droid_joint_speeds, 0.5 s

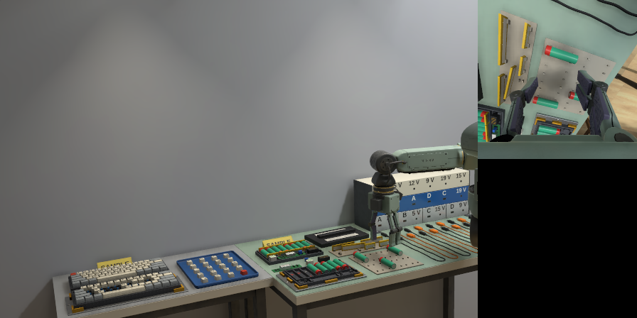R joints 67 108 -78 125 -68 89 146, 602 -8 863, 0 1 -100, -100 -5 0, 69. Torso joints 562. Camera -548 1328 1453, 81 -56 -18, -58 -82 -6

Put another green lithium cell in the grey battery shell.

[0.21, -0.01, -0.05, 0.03, -0.03, -0.04, 0.34, 0.42, -0.001]
